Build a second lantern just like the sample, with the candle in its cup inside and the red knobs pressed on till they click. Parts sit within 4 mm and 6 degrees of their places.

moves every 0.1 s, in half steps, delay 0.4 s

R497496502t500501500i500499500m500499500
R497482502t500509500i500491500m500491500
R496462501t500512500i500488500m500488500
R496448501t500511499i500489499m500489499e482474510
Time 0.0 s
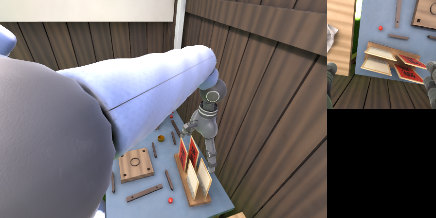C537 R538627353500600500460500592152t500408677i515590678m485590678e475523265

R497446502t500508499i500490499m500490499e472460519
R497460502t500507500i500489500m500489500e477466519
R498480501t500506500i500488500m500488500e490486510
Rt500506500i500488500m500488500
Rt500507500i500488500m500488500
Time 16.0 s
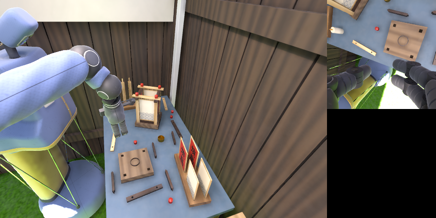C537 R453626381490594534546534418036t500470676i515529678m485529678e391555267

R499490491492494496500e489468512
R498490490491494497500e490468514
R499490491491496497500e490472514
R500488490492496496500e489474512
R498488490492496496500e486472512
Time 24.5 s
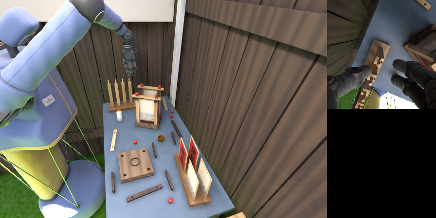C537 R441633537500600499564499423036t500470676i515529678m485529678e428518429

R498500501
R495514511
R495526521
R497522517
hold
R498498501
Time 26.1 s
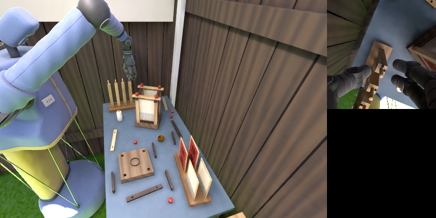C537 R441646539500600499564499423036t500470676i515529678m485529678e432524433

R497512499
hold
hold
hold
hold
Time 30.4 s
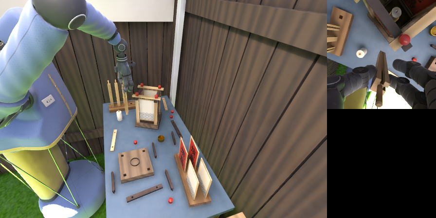C537 R444634474501600501562500422020t500480677i515529678m485516678e433512372

R503508393e473514402
R503508393498502501500e470518401
R503512393e467522404
R505516394e467526406
R503520396e466530412
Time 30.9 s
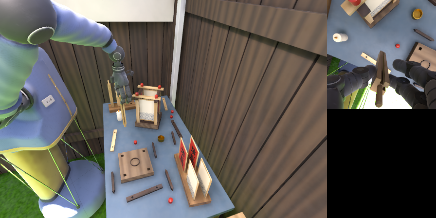C537 R446635444501600500562500421020t500480677i515529678m485516678e427514343

R502526398e467534414
R503536410497502499500
R503542427
R501540460
R499530488
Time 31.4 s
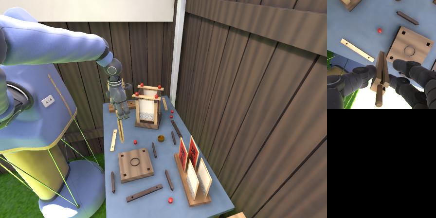C537 R447640414500600501561500421020t500480677i515529678m485516678e418520316

R498516501
hold
hold
hold
hold
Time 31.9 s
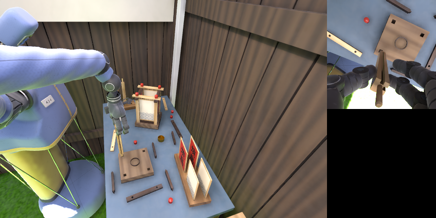C537 R448650401500600500560500420020t500480677i515529678m485516678e415529303

hold
R499496506
R500496507
hold
hold
R497498502
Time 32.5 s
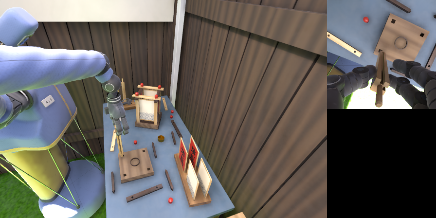C537 R448651401500600500560499420020t500480677i515529678m485516678e416529303

hold
R497498502500498500500
R498498504500496500500
R499500503501494502500
R499502503504494502500
R498502504503496501500e495508489
Re497502495
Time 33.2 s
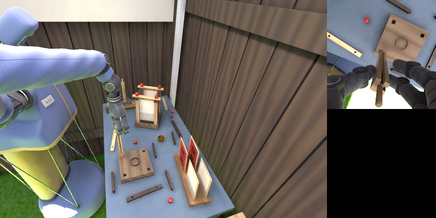C537 R448651401500600500561500421020t500480677i515529678m485516678e416529304

R498496504500498500500
hold
R498498501
hold
R497500502
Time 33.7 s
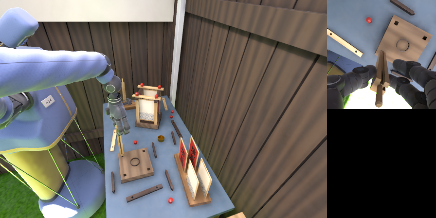C537 R448651402499600501564501423020t500480677i515529678m485516678e416530303

R498500504
R498502504
R499502503
R498504501
R498504501
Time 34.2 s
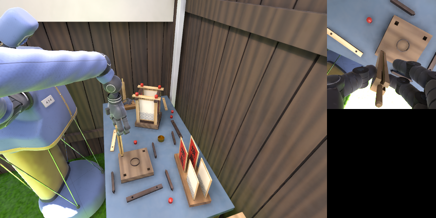C537 R448652402499600501564502424020t500480677i515529678m485516678e416530303

R497506502
R497508502
R498508501
R498506501
R498506501
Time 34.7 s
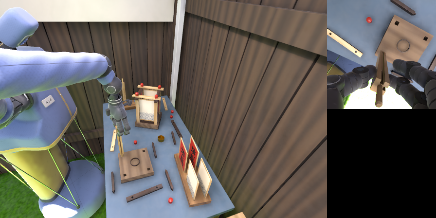C537 R448653402499600501564502424020t500480677i515529678m485516678e417531303

R498508501
R498508501
R498508501
R497508502
R497506502
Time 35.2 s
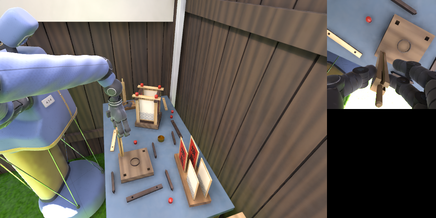C537 R448656402499600501564502424020t500480677i515529678m485516678e418533303

hold
hold
hold
hold
hold
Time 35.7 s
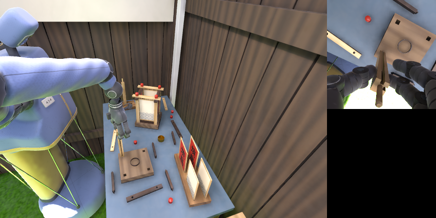C537 R448658402499600501564502424020t500480677i515529678m485516678e420534303

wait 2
Rt500500499m500499500
Rt500500499
Rt500501500m500500499
Rt500499500i500502500m500501500
Rt500498500i500504500m500503500
Rt500496500i500505500m500504500
Rt500492500i500506500m500511500
Ri500502500
Rt500496500i500499500m500507500
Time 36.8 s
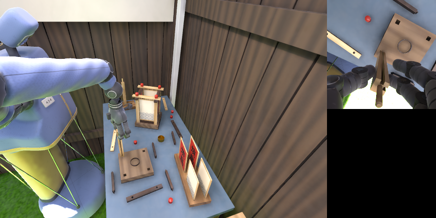C537 R448658402499600501564502424022t500478677i515529678m485517678e420534303

Ri500495500m500502500
Ri500494500
Ri500495500
hold
hold
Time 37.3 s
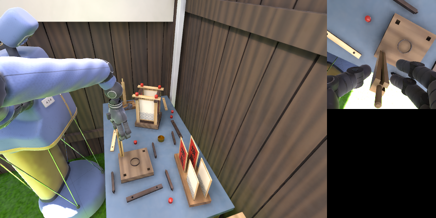C537 R448659402499600501564502424039t500470677i515535678m485528679e420534303

hold
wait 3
R497476502i500501500m500501499
R497452502
R497424502m500501500
R496404505e455460492
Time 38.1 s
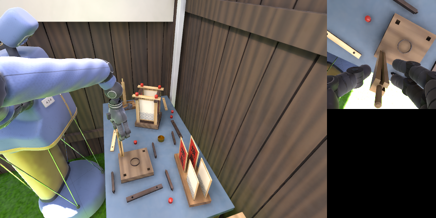C537 R448659402499600501564502424036t500470677i515528678m485528679e420534303

R495398513e456452504
R493404529e469454519
R492426562e496458544
R488450591e521460568
R484468606e532466580
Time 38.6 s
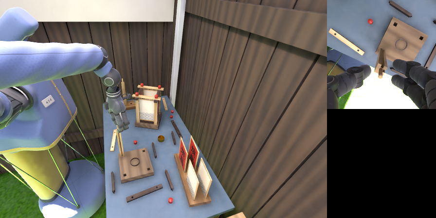C537 R448641402500600502564502423037t500470677i515529678m485529678e412528301

R482476610e535472583
R480482609e535478583
R482486607e535482583
R481490606e535488585
R480492609e533490589
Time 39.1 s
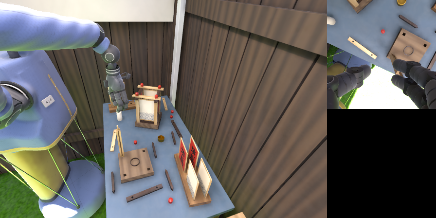C537 R445626422499600501564501423037t500470677i515529678m485529678e412515317

R482494610
R482496610502500499500
R480498609
R480500609e520496596
R480500609
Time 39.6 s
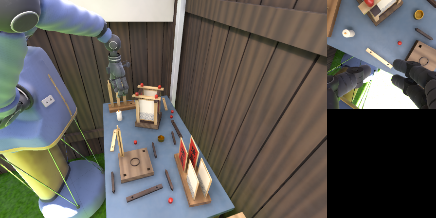C537 R441623451499600500564501423037t500470677i515529678m485529678e421508343

R482502607
R482504607
R483506609500500500500
R482510607e501508604
R482512607
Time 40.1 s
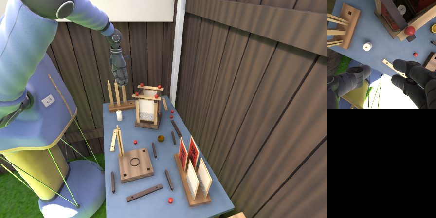C537 R436623481500600500564500423037t500470677i515529678m485529678e427506371

R481514606
R481520606
R483528602
R485534594501500497500
R488536567
